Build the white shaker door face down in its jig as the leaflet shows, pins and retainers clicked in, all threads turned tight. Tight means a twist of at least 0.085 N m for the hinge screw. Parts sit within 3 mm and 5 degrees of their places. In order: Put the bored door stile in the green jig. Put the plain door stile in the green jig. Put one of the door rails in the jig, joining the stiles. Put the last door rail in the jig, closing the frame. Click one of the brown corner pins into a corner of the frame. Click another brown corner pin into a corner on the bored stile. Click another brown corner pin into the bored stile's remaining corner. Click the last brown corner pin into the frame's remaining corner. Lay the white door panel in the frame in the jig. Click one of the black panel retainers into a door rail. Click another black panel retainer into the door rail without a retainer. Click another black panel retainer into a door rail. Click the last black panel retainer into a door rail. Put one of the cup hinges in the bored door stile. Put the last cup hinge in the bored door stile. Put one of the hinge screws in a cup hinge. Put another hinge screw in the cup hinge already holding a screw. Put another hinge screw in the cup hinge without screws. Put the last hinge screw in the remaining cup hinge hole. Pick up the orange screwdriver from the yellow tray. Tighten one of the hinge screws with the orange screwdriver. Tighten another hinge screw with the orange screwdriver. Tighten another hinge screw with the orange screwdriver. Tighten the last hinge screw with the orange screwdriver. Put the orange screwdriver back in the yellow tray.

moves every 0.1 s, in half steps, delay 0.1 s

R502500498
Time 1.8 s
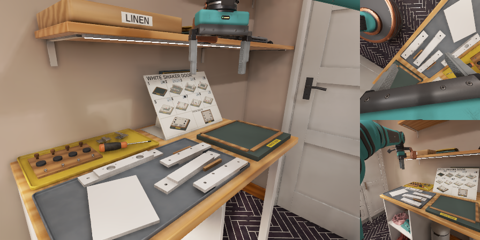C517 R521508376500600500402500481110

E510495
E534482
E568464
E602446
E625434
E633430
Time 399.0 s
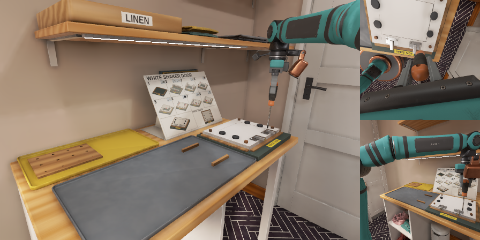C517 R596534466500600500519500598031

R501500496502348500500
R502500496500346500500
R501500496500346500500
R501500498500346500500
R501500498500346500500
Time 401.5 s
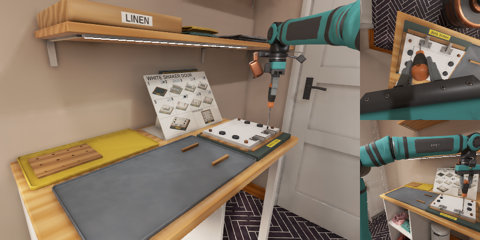C517 R596536466500600500454500411031

R498504496500656500500
R499504496500656500500
R500504497500654500500
R499504497500654500500
R499504498500654500500
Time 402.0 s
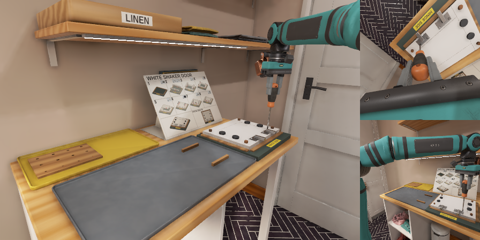C517 R596536466500600500400500493031

R498504498500656500500
R498504498500656500500
R499504498500656500500
R499504498500656500500
R499504499500656500500
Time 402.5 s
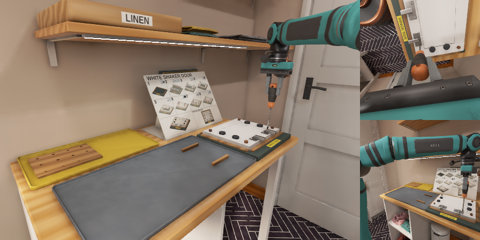C517 R596536466500600500443500582031

R498504499500656500500
R498504499500654500500
R498504498500654500500
R500504498500654500500
R500504498500656500500
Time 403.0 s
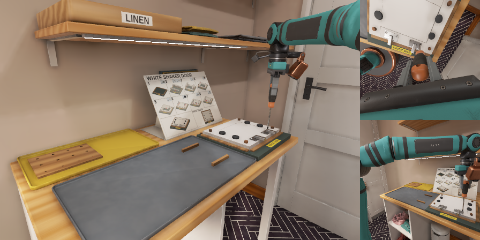C517 R596536466500600500541500591031

R500504500500652500500
R500498500500618500500
R500490500
R499488497500498500500
R499488497502432501500
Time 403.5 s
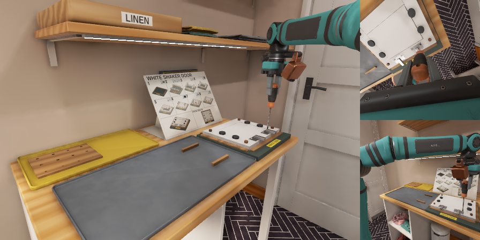C517 R596535466500600500590500544031

R500494496502384501500
R499498497500362500500
R500500497501356499500
R500500497502354499500
R501500497502352499500
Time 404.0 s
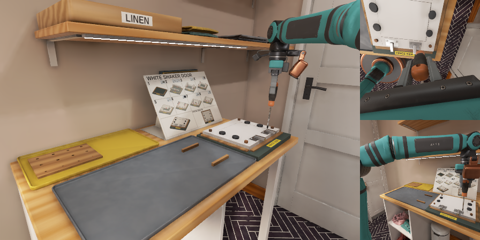C517 R596534466500600500526500597031

R501500498500352500500
R502500498500352500500
R500500498500352500500
R501500496500352500500
R499500497500352500500
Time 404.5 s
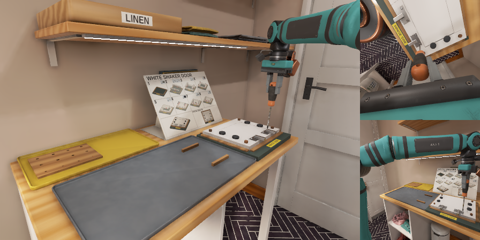C517 R596534466500600500433500574031

R500500497500352500500
R500500497501350502500
R501498497501350502500
R501500498500354502500
R502506498500388500500
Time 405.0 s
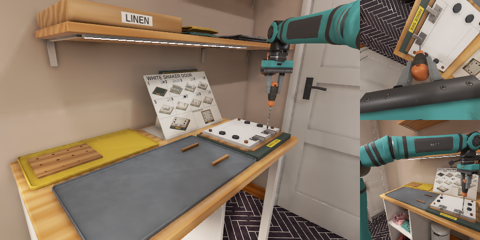C517 R596534466500600500401500484031

R500514498
R501514498500506500500
R499510497500570500500
R499504497500616500500
R499504497500640500500
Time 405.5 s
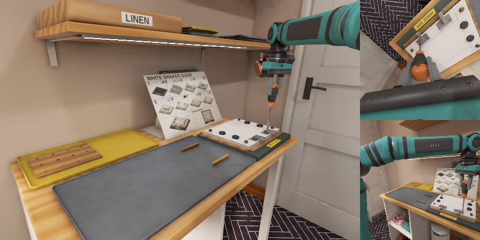C517 R596536466500600500401500485031

R498504498500648500500
R498504498500650500500
R498504499500652500500
R499504498500652500500
R499504498500644500500
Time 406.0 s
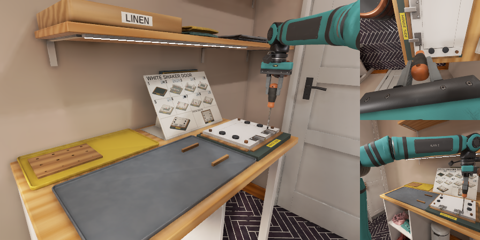C517 R596536466500600500433500575031

R499504499500606500500
R499504497500564500500
hold
R501504498
hold
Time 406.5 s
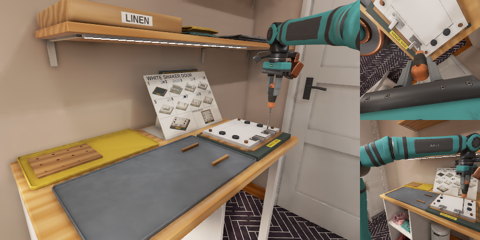C517 R596536466500600500473500596031

hold
R501502498499494502500
R501500498500486500500
R501486498500484500500
R495474494
R478468482500492500500
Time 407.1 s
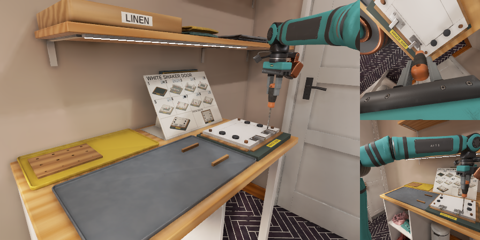C517 R596535466500600500467500595031

R457470466499488502500
R439480450494454504500
R430488442487416506500
R424494435482384507500
R417498428477368508500
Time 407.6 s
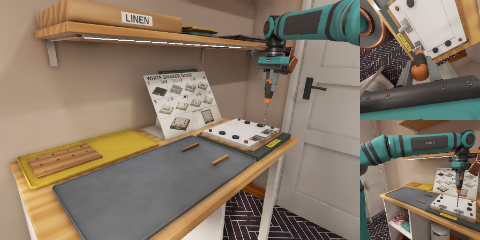C517 R587531459499600496443503582031

R408498419478364508500
R401498413478362508500
R397498411477362508500
R397498412477360508500
R397500413476360505500
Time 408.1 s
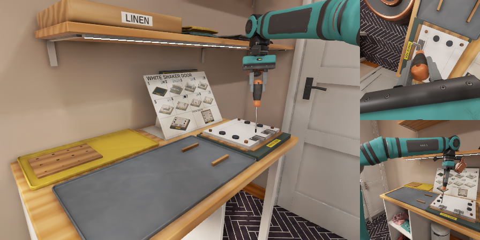C517 R569530444505598482400506504031

R398500414478362501500
R402500416483362494500
R403498420489362486500
R402498423494362481500
R401498426495362477500
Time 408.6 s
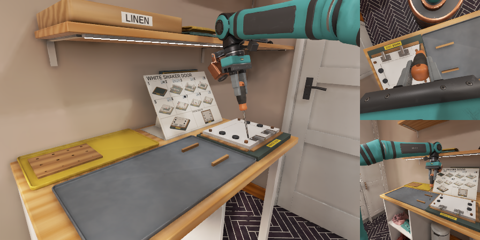C517 R549530428526595485438504422031

R399496429495362477500
R402498434495362478500
R409496443496362478500
R418498455498364478500
R428498481497384481500
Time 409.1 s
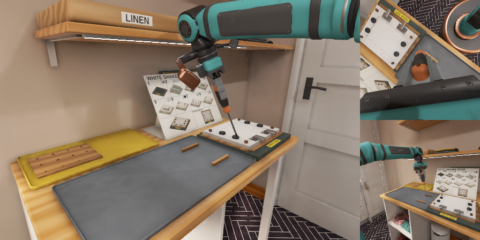C517 R530530415541590516527505404031

R441506508499410485500
R468536539498446492500
R493568558
R510592555
R514598541
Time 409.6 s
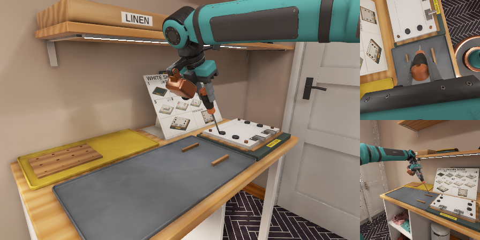C517 R522535419536587534569500428031

R509582522
R504562510
R499544499493498507500
R491534489486498514500
R484530479475500526500
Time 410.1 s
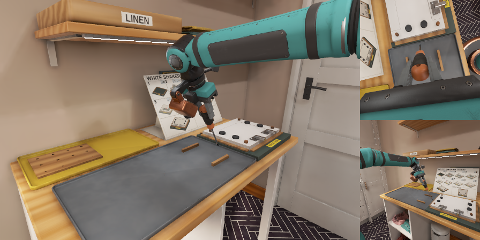C517 R523549424535588533570500429031

R476530473466500534500
R472536469459500541500
R471536469458500543500
R472534469458500543500
R472534469456500544500
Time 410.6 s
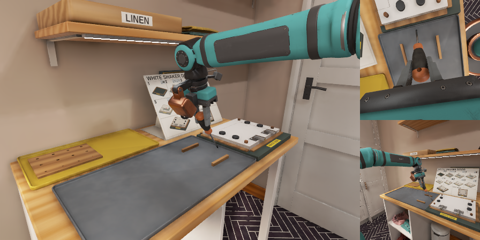C517 R518555419514598513570500429032

R473534470456500544500
R473536470458500545500
R474536472459502544500
R476536473459502544500
R477534475459500541500
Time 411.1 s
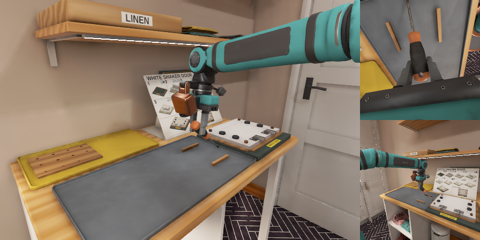C517 R513561413486598486570500429032

R480532478462500538500
R484522485473500527500
hold
R497504494493500507500
hold
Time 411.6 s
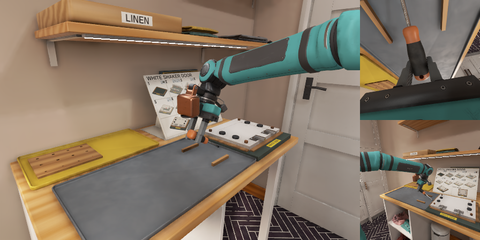C517 R510566410468589469570500429032

hold
hold
R500492497
R500480497
R491460494
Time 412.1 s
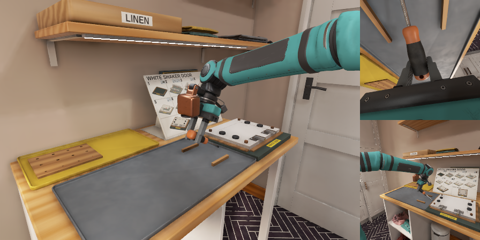C517 R509565410467589467570500429031

R477446492
R445458485
R411482479501500499500
R381512487504502496500
R364530504508506491500
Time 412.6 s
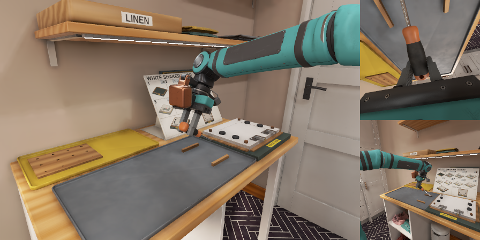C517 R498559408468589468570499429031

R359536524513512484500
R358534535517514480500
R357530544518516478500
R358528547519516479500
R356526550518516479500
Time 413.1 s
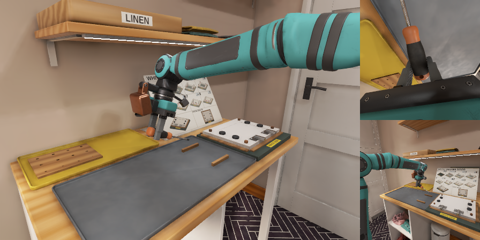C517 R471565414478595479564498423031

R358526549521516478500
R359528549521516476500
R363534549521516476500
R373548546519516477500
R388562539516514480500
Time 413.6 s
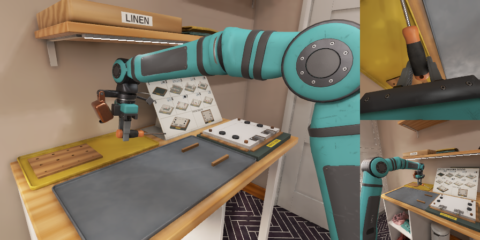C517 R444572424492599493555498416031

R416564529513512484500
R446560518509508489500
R472548511
R486540504
R495526501501500498500
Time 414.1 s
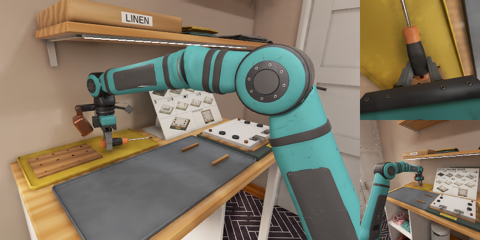C517 R432583429500600499550500413031

hold
hold
hold
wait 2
R501500498500500500510
hold
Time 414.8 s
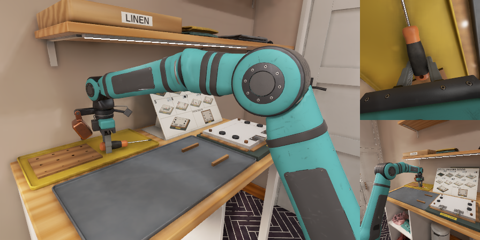C517 R431584429500600499550499413033

hold
hold
R503490499
R503468499
R515450486500500500519
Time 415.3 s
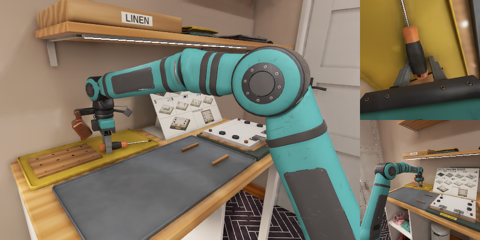C517 R431584429500600499550499413041

R538440462
R562446436
R582458418
R592470408
R597476404
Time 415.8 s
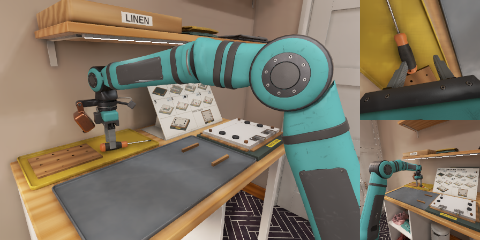C517 R440574420500600499550499413060

R598478402
R598478402
R590482408500500500500
R577484422
R555490444
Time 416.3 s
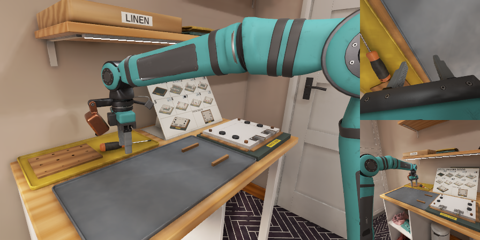C517 R458570401500600500550500413060

R533494466
R516498484
hold
hold
hold
